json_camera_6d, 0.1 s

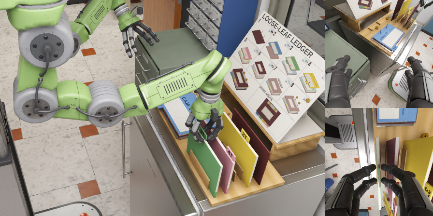R 124 82 1210, -5 76 65, 93 -20 31, 10, tips 19 -13 146, 18 12 145, -18 12 145, -18 -12 146. L -75 -247 1579, 52 85 11, -54 42 -73, 126, tips 18 74 147, 18 -74 147, -18 -74 147, -18 74 147. Base. Camera 1015, 5 -76 -65
{"right": {"position": [0.124, 0.082, 1.210], "rotation": [-0.359, -0.624, 0.694, 0.932, -0.196, 0.305], "gripper": 0.010, "thumb": [0.019, -0.013, 0.146], "index": [0.018, 0.012, 0.145], "middle": [-0.018, 0.012, 0.145], "ring": [-0.018, -0.012, 0.146]}, "left": {"position": [-0.075, -0.247, 1.579], "rotation": [0.666, -0.316, -0.676, -0.538, 0.425, -0.728], "gripper": 0.126, "thumb": [0.018, 0.074, 0.147], "index": [0.018, -0.074, 0.147], "middle": [-0.018, -0.074, 0.147], "ring": [-0.018, 0.074, 0.147]}, "base": [0.000, 0.000, 0.000]}

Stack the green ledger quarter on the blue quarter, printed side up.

{"right": {"position": [0.124, 0.090, 1.218], "rotation": [-0.359, -0.623, 0.695, 0.932, -0.199, 0.302], "gripper": 0.016, "thumb": [0.019, -0.016, 0.147], "index": [0.018, 0.016, 0.147], "middle": [-0.018, 0.016, 0.147], "ring": [-0.018, -0.016, 0.147]}, "left": {"position": [-0.075, -0.247, 1.579], "rotation": [0.666, -0.316, -0.676, -0.538, 0.424, -0.728], "gripper": 0.126, "thumb": [0.018, 0.074, 0.147], "index": [0.018, -0.074, 0.147], "middle": [-0.018, -0.074, 0.147], "ring": [-0.018, 0.074, 0.147]}, "base": [0.000, 0.000, 0.000]}
